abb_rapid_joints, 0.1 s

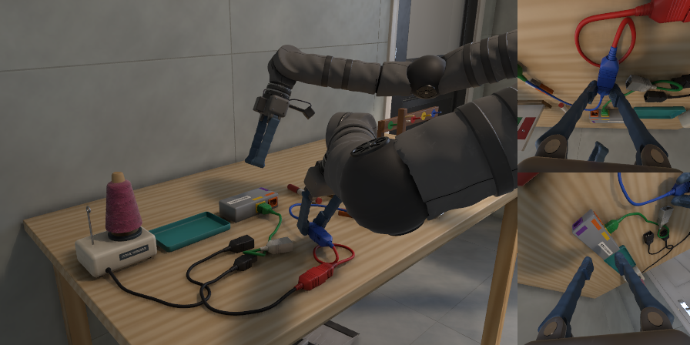R joints 66 14 -37 41 92 -100 3, 752 -163 892, 18 41 -89, -66 73 20, 45. L joints 62 21 -86 96 67 -78 62, 562 -39 803, 38 -27 -89, 64 77 3, 23. Camera 291 784 1218, 41 -85 -32, -90 -43 -2
T_ROB_R: MoveAbsJ [65.7,14.2,-36.7,41.4,91.6,-99.6,2.7], vmax, fine, tool0;
T_ROB_R: g_MoveTo 44.6;
T_ROB_L: MoveAbsJ [62.4,20.7,-85.6,96.0,67.2,-78.3,61.5], vmax, fine, tool0;
T_ROB_L: g_MoveTo 23.4;

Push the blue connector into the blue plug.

T_ROB_R: MoveAbsJ [63.4,15.9,-36.4,46.5,90.5,-97.6,-3.8], vmax, fine, tool0;
T_ROB_L: MoveAbsJ [63.2,17.8,-86.0,89.5,74.9,-80.0,57.9], vmax, fine, tool0;
T_ROB_L: g_MoveTo 0.0;
